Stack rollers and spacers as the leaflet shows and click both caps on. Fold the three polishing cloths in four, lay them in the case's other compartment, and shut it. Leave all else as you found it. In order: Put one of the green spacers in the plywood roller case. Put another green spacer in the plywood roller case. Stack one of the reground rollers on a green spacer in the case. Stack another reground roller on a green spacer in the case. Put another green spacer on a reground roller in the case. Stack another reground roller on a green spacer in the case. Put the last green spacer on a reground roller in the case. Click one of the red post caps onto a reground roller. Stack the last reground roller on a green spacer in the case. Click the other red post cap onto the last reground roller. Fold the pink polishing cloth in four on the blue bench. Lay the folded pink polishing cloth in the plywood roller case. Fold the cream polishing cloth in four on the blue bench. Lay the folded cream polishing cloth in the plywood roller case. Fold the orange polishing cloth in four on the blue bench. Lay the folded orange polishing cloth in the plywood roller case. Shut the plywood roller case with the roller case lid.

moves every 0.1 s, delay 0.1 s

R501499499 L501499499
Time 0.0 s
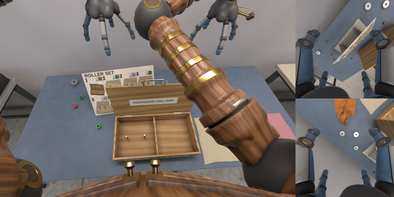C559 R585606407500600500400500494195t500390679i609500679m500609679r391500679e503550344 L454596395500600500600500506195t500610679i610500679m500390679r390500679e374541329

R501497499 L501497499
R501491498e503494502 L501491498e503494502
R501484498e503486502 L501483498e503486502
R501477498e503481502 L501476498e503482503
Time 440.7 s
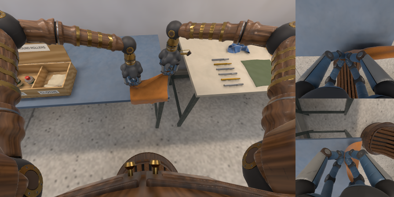C559 R532663398500600494433496426005t500486676i511502676m501511676r488497676e616566343 L476670383500600499567501574005t500511677i510502676m499487677r488502676e390556341

R500515513498500500500e484514508 L499511511497500500500
R500516513498500500500 L499512511497500500500
R500516513498500500500 L498512511497500500500
R499516513498500500500 L498512511497501500500
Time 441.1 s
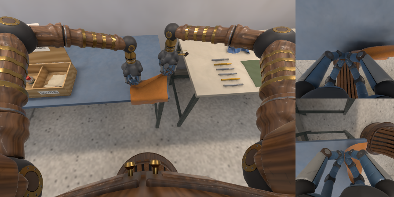C559 R532671405500599490433493426005t500486676i511502676m501511676r488497676e610572346 L476676389500600493567505574005t500511677i510502676m499487677r488502676e394562343

R499516512498500500500 L498512510497501500500
R499516512498500499500 L498512510497500500500
R499516512498500499500 L498512510497500500500
R499517512498500500500e478512507 L499513509497500500500
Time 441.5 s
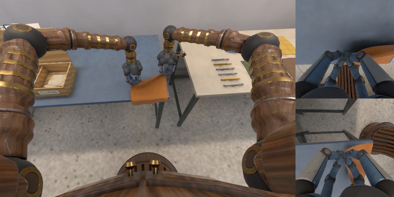C559 R532679410501599485433490427005t500486676i511502676m501511676r488497676e603578348 L475682394501599487567509573005t500511677i510502676m499487677r488502676e398568344

R500517511498500500500 L499513509497500500500
R500517510498500499500 L499513509497500500500
R500515508498500499500 L499510508497500501500
R499512506 L498508506498500500500
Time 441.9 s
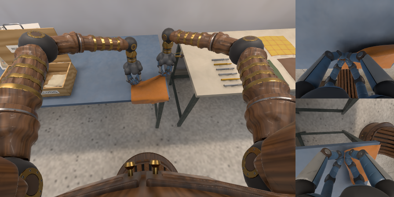C559 R531687415501598481433486427005t500486676i511502676m501511676r488497676e594584351 L475688398501598482567513573004t500511677i510502676m499487677r488502676e403575346

R499508504500500500500 L499506504499500500500
R500505503 L499504502499500500500
R501503501500500500500 L499502500
hold
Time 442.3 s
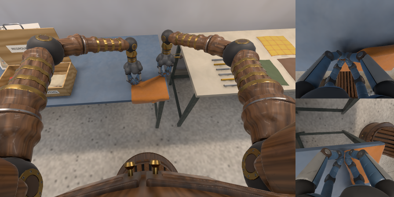C559 R531690417501598479433485427005t500486676i511502676m501511676r488497676e590587351 L475691400501598479567515573004t500511677i510502676m499487677r488502676e407578346

hold
hold
hold
hold
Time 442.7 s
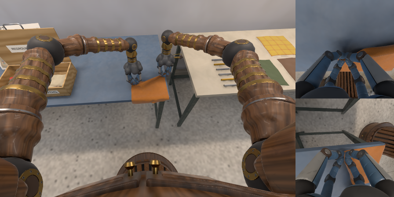C559 R531691417501598479433485427005t500486676i511502676m501511676r489497676e589588351 L475691400501598479567514573004t500511677i510502676m499487677r488502676e407579346

R500498500 L498499501
R499498502 L498499503
R499499503 L499499504
R500500504 L499499506500501501500
R500499506500501500500 L498499508
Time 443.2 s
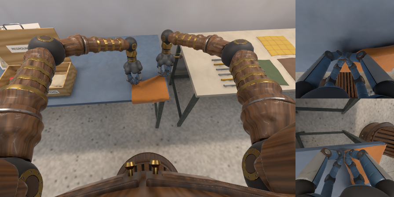C559 R531691419501598479433485427005t500486676i511502676m501511676r489497676e588588352 L475691401501598479567514573004t500511677i510502676m499487677r488502676e408579346

R500499507 L498499509
R500499506 L498499508
R499499505 L499499506
R499499503 L499499504
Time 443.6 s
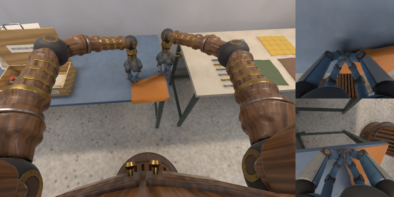C559 R531691422501598479433485428005t500486676i511502676m501511676r489497676e585589352 L475691405501598479568515572004t500511677i510502676m499487677r488502676e411580347

R500499502 L499499503
hold
hold
hold
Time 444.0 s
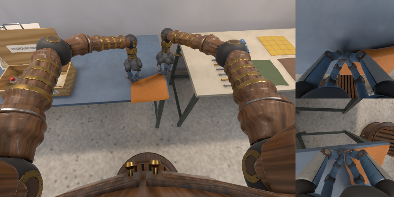C559 R531691423501598479433485428005t500486676i511502676m501511676r489497676e583589353 L475691407501598479567515572004t500511677i510502676m499487677r488502676e413580347

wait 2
L499499501
Rr522503485 L499499502m501524484
Rt500510495i484498490m499484490r516503490 L500499501t500489493i484498490m501518489r516498490
Rt500502500i497498498m499497498r503503498 Lt500499498i498498498m501505497r503498498
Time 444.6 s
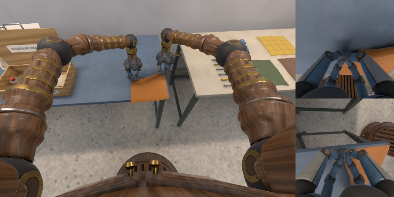C559 R531691423501598479433485428005t500486676i511502676m501511676r489497676e583589353 L475691408501598479568515572004t500511677i510502676m499487677r488502676e413581347

Rt500496502i506498502m499507502r494503502 Lt500507501i507498502m501496502r494498502
Rt500495502i507498502m499508503r493503503 Lt500507502i509498503m501494503r493497503
Rt500495502i508498503m499508503r493503503 Lt500506502i508498503m501494502r493497503
Rt500496501i506500502m500507502r494501502 Lt500504501i506499502m500495501r494498502
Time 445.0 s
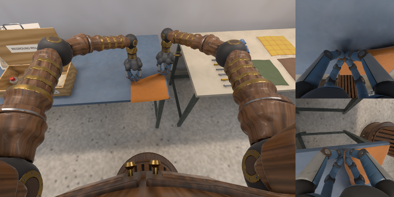C559 R531691423501598479433485428013t500483678i516500678m500516677r484499677e583589353 L475691408500598479568515572013t500517678i515500677m500484678r484501678e413581347

Rt500497500 Lt500504500i504500500m500496500r496500500
R499498499i502500500m500502500 L500498499t500502500i502500500m500498500r498500500
R499497499t500496500i504500499m500503499r496499499 Lt500504500i504500500m500496500r496501500
R500497499t500498500i502500499m500502499r498499499 L499497499t500502500i502500500m500498500r498500500
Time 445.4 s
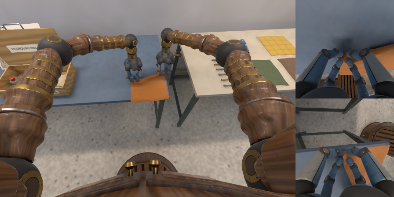C559 R531691423501598479433485428024t500479679i521500679m500522679r479501679e583589353 L475691408500598479568515572023t500521679i521500679m500479679r479500679e413581347

R500497500t500494500i506500500m500506500r494500500 L499497500t500506500i506500500m500494500r494500500
R500497501t500497500i503500500m500503500r497500500 L500497501t500502500i502500500m500498500r498500500
R499496501t500493500i507500500m500506500r493500500 L500496502t500506500i507500500m500493500r493500500
R499494501t500498500i503500500m500503500r497500500 L499494502t500502500i502500500m500498500r498500500
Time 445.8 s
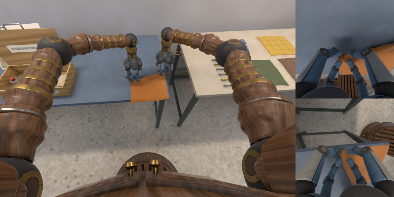C559 R531690424501598479433485428033t500474679i526500679m500526679r474500679e583588353 L475690409500598479568515572032t500526679i526500679m500474679r474500679e414580348

R499491502t500494500i507500500m500507500r493500500e490495503 L499491502t500507500i507500500m500493500r493500500
R499488503t500497500i503500500m500503500r497500500 L500488503t500502500i502500500m500498500r498500500
R499484502t500493500i507500500m500507500r493500500 L500484502t500507500i507500500m500493500r493500500
R500480500t500497500i503500500m500503500r497500500 L500481501t500502500i503500500m500498500r497500500
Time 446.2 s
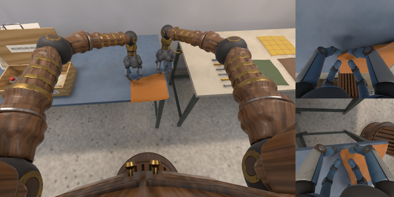C559 R531687425501598479433485428044t500468679i531500678m500531678r469500678e582586354 L474687411500598479568515572043t500532679i531500679m500469679r469500679e414578348

R500478498t500493500i507500500m500507500r493500500 L499479498t500507500i507500500m500493500r492500500
R500479495 L499479495t500505500i506500500m500494500
R500487496500500499500 L500486496r495500500
hold
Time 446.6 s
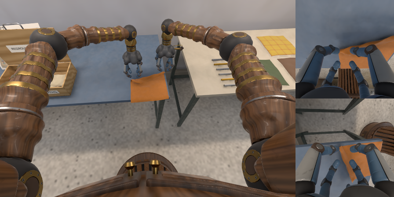C559 R531678425501598479433485428057t500461679i537500678m500538678r462500678e585581354 L474678410500598480568515572055t500538679i537500679m500463679r463500679e411573348

hold
hold
R500499498
hold
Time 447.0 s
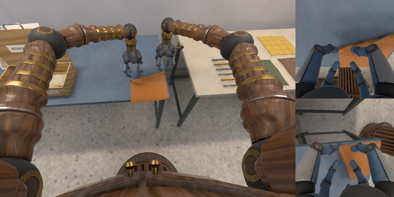C559 R531677425502598479432486428059t500460679i539500678m500539678r461500679e585581354 L474677410500598479568515572059t500539679i539500679m500461679r461500679e412573348

L500498498
L500498498
hold
hold
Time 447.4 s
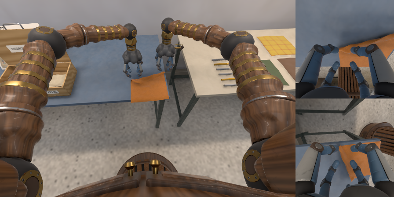C559 R531677425502598479432486428059t500460679i539500678m500539678r461500679e585581354 L475677410500598479568515572059t500539679i539500679m500461679r461500679e411572348

R500499493502500500500t500497500i504500500m500504500r497500500 L500499494502500500500
R500499486505500501500e518496496 L500499488505500500500t500502500i502500500m500498500r498500500
R500498478508500501500r497500500e530493492 L500498482508500500500t500505500i505500500m500495500r495500500
R500498472509500501500e534493489 L500498476509500501500t500505500m500495500r495500500
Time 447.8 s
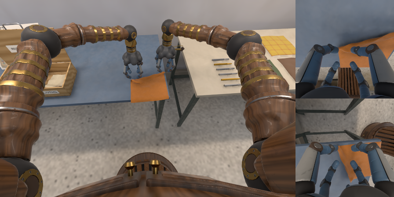C559 R531677421501599485432489427065t500457679i542500678m500542678r458500679e590579352 L475677407500599484568511573061t500540679i540500679m500460679r460500679e408571347

R501499467511500501500 L500499472511500501500
R501499464512500501500 L501500470513500500500
R500500460513500501500e534493484 L501501467513500500500
R500500458514500501500e531492484 L501500466514500500500
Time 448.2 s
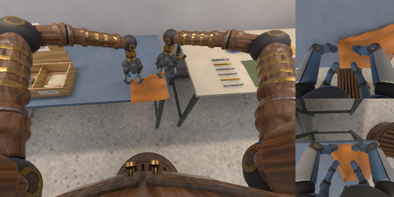C559 R531677408500600503432502426066t500457679i543500679m500543678r457500679e608575346 L475677396499600503567499574069t500545679i544500679m500456679r456500679e397563344

R500500457514500501500e529497483 L501500465514500500500
R501500457514499501500e525500484 L501501463514500501500
R501501457514499501500e522502485 L501501464515500501500
R500501457514500501500 L502501464515500501500
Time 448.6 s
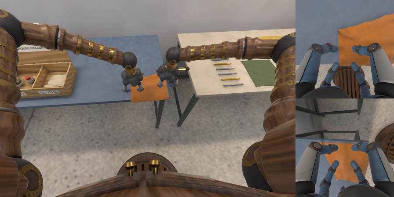C559 R531677390499597526433519428066t500457679i543500679m500543678r457500679e622572339 L476677382498597525568482572069t500545679i544500679m500455679r455500679e391555342

R500504458514500501500 L501504465514500501500
R500509459514500501500 L501509465515500501500
R499515462515500501500 L501516467515499501500
R499521465515500500500 L502523468515500501500
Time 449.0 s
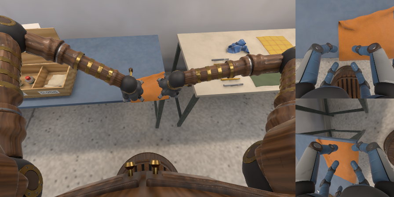C559 R531680373497588546432533434066t500457679i543500679m500543678r457500679e629579332 L476680367498588547568467566070t500545679i544500679m500455679r455500679e390560342

R498528469514500500500 L502529471515500501500e519548505
R498531474514500500500 L501532476514500501500
R499528486511500500500 L500529488510500501500
R499523501506500500500 L499523503506500501500e520513505
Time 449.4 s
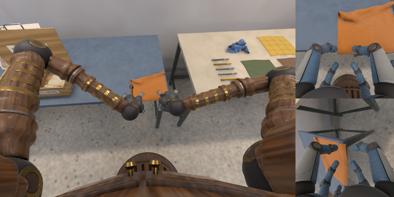C559 R530692361497577564432545442066t500457679i543500679m500543678r457500679e629598327 L477692357498577564568454558070t500545679i544500679m500455679r455500679e396580343

R499516510 L498515511e520494508
R500509512501500500500 L499508513
R499503508 L498503509
R499499502
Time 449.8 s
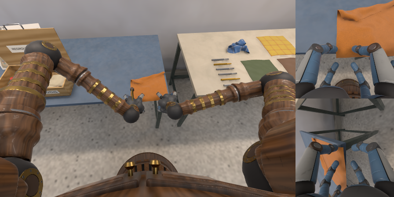C559 R530698366497574567432547444066t500457679i543500679m500543678r457500679e627604325 L477698362497574567568452556070t500545679i544500679m500455679r455500679e402583345

L499499499
hold
hold
hold
hold
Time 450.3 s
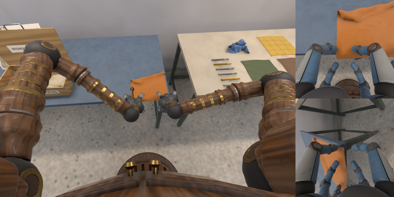C559 R530698366497574567432547444066t500457679i543500679m500543678r457500679e627603326 L477698362497574567568453556070t500545679i544500679m500455679r455500679e402582345

L499500499
hold
L499500500
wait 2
R497501503
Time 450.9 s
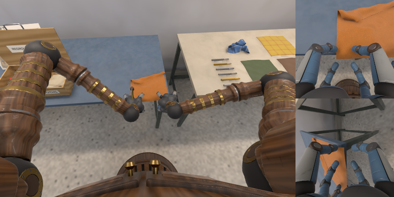C559 R530698366497574567432547444066t500457679i543500679m500543678r457500679e627603326 L476698362497574567568453556070t500545679i544500679m500455679r455500679e402582345

R494503506
R494505505
R497505503
R499503501
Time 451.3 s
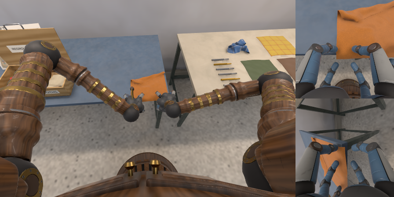C559 R529699368497574567432547444066t500457679i543500679m500543678r457500679e625604327 L476698362497575567568453556070t500545679i544500679m500455679r455500679e402582345

R500502500
R500502498
R500502496
R500502494t500501500r501502500
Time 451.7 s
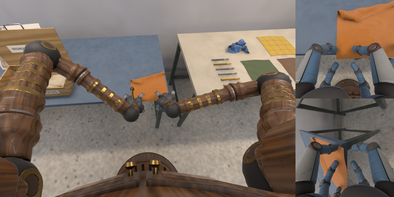C559 R528700369496574567432547444067t500457679i543500679m500543678r456498679e625605327 L476698362497574567568453556070t500545679i544500679m500455679r455500679e402582345

R500501492r502503500
Rr502504500
Rt500502500r503504500
R500499498t500502500
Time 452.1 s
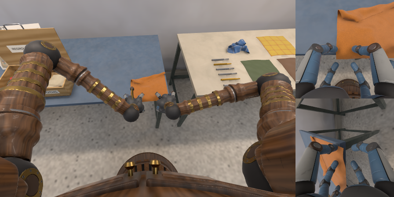C559 R528700367496574568432548444067t500456679i543500679m500543678r455498679e625606326 L476698362497575567568453556070t500545679i544500679m500455679r455500679e402582345

R500497499t500502500
R501496501r503503499
R501495502
R501495502t500499500r500499500
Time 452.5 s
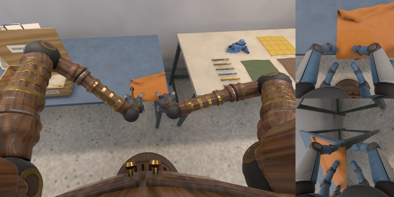C559 R529699367497574567432547444065t500458679i543500679m500543678r458502679e626605326 L476698362497575567568453556070t500545679i544500679m500455679r455500679e402582345

R502497501r499498500
R501498500
hold
hold
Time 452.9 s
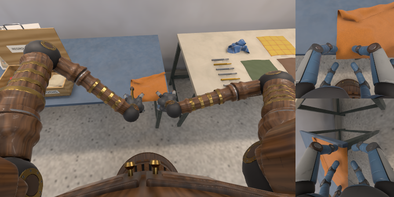C559 R529698368496574567432547444066t500457679i543500679m500543678r458501679e626604326 L476698362497574567568453556070t500545679i544500679m500455679r455500679e402582345

hold
R500499504t500499500i501500500m500501500r499500500 L499500504t500499500m500501500r501500500
R501499507499500499500 L499500510501500500500
R501500507 L499499511
R500500506500500500500 L498498509
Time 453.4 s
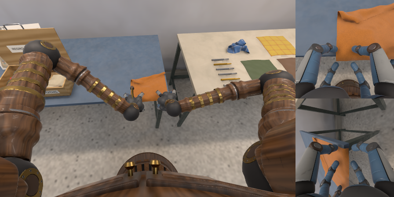C559 R530698369497575566432547444068t500456679i544500679m500544679r457500679e626603327 L476698365497574567568452556068t500544679i544500679m500456679r456500679e402582345

R500499504 L498499506
R500499502t500503500i498500500m500498500r502500500 L499499503t500497500i497500500m500503500r503500500
R500499500t500503499i497500499m500497499r504500499 L500498501t500497499i496500499m500505499r504500499
R500497498t500508497i490500497m500490497r511500497 L500497499t500492497i489500496m500511496r511500496
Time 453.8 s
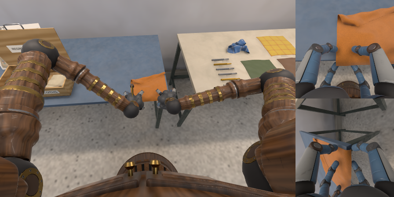C559 R530698372497575566432547444067t500457679i544500679m500544679r457500679e626602327 L476698368497574567568452556067t500543679i544500679m500457679r457500679e401581345

R500496497t500503500i497500500m500497500r504500500 L500497498t500497500i496500500m500503500r504500500
Rt500503501i498500501m500498501r503500501 L499497497t500498499i497500499m500503499r503500499
R499497498t500501502i499500502m500499502 L499497497t500494498i492500497m500509497r508500497
R499496497t500504501i497500501m500497501r503500501 L500496498t500498501i499500501m500502501r501500501
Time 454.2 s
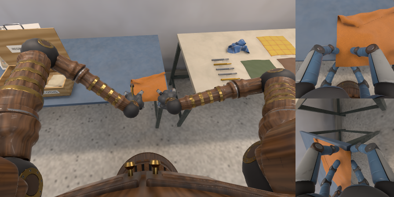C559 R530697371497575566432547444057t500462678i539500678m500539678r463500678e627601327 L476697368497574567568452556055t500538678i537500678m500463678r463500678e401580345

R500496497t500505500i496500500m500496500r504500500 L500496498i500500502r500500502
R500497498t500506500i495500500m500495500r505500500 L499497498t500500502i502500503m500499503r498500503
R499497498i495500500m500495500r505500500 L499497498t500496500i498500501m500503501r502500501
R499497497t500505500i495500500m500495500r505500500 L500497497t500495500i496500500m500504500r504500500
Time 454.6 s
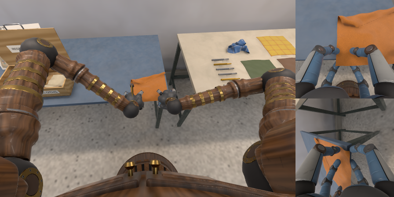C559 R530696371497575566432547444048t500467679i535500679m500535679r467500679e627601327 L476696367497574567568452556050t500535679i536500678m500466679r465500678e401580345

R500497497i495500500m500495500r505500500 L500497497t500496500i496500500m500505500r505500500
R500496498t500505500i495500500m500495500r505500500 L500497497t500496500i496500500m500505500r505500500
R500496498i495500500m500495500r505500500 L499496498t500496500i496500500m500505500r504500500
R499497498t500506500i495500500m500495500r505500500 L499497498t500496500i493500500m500505500r505500500e503497501
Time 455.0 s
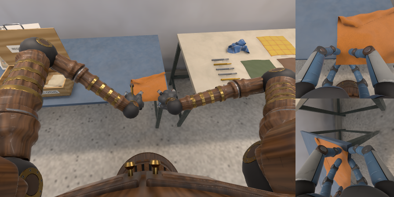C559 R530695370497575566432547444037t500473679i529500679m500529679r472500679e627600327 L476695366497574567568452556039t500530679i531500679m500471679r470500679e401579345

R499497498i495500500m500495500r505500500 L500497498t500496500i495500500m500505500r505500500
R499497499t500506500i495500500m500495500r506500500 L500497499t500496500i495500500m500505500r505500500
R500496500i494500500m500495500 L499497500t500496500i495500500m500505500r505500500
R499496500t500505498i494500497m500494497r507500497 L499497500t500496500i495500500m500505500r505500500
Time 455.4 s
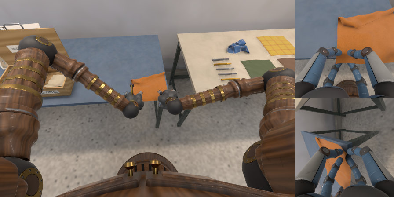C559 R530694369497575566432547444025t500479679i524500679m500524679r478500679e627600327 L476694366497574567568452556028t500525679i525500679m500477679r475500679e401578345

R499496500t500506497i491500496m500490496r509500496 L499497500t500496500i495500500m500501499r505500500
R499497501t500506497i492500496m500491496r509500496 L499497501t500496500i495500500r505500500
Rt500505498i493500497m500493497r507500497 Lt500496500i495500500m500498500r505500500
Rt500504498m500495497r505500497 Lt500497499i494500497m500507498r506500497
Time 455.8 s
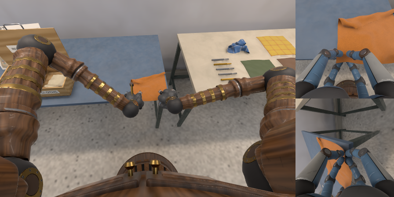C559 R530692370497575566432547444010t500486677i515500676m500515676r487500676e628599327 L476693366497574567568452556021t500520679i520500679m500480678r481500679e401577345

Rt500504498i494500497m499495497r505500497 Lt500492496i487500493m500516494r513500493
Rt500505498i493499497m499494497r506500497 Lt500496500i496500500m500503500r504500500
Rt500505497i492499496m499493496r507501496 Lm500501502
Rt500506497i491499496m499492496r508501496 Lt500498501m501496502r495501502
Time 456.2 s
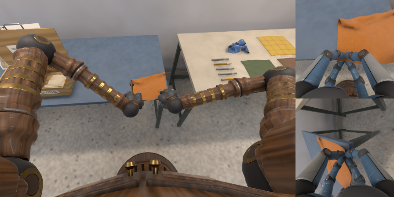C559 R530692370497575566432547444006t500487676i513501675m501513675r489499675e628599327 L476692366497574567568452556009t500515677i513501676m499486677r488499677e400577345

Rt500507496i490498494m499491495r509501495 Lt500496501i496500501
Ri489498494m499490495r510501494 Lt500495500
Rt500508496i488498493m499489494r511501494 Lt500495500i495500500
Rt500509495i487498492m499488493r512501493 Lt500493499i492500500
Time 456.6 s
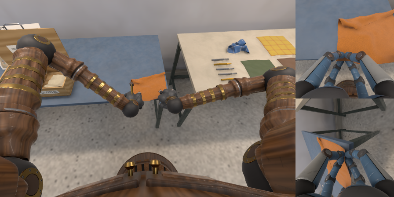C559 R530692370497575566432547444004t500488676i513502676m501512675r490499675e628599327 L476692366497574567568452556010t500512680i512500680m499483679r483500678e400577345

Ri487498492 Li492501501
Ri486498492m499487493r513502492 Lt500492500i490501499m501500500
Rt500510494i486498491m499487492 Lt500490498i489502495m501506498r505500498
Ri485498491r514502491 Lt500485491i476502488m501517492r516500492
